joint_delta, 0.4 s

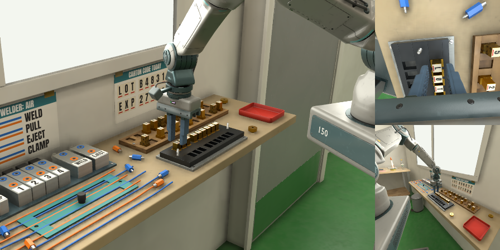R joints 6 58 -46 106 62 44 64, 441 -319 814, 1 0 -100, 48 -88 1, 29. Torso joints 547. Base. Camera 930 763 1329, -40 -84 -37, -91 42 3

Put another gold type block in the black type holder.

R586491485478471526440500 B500500500
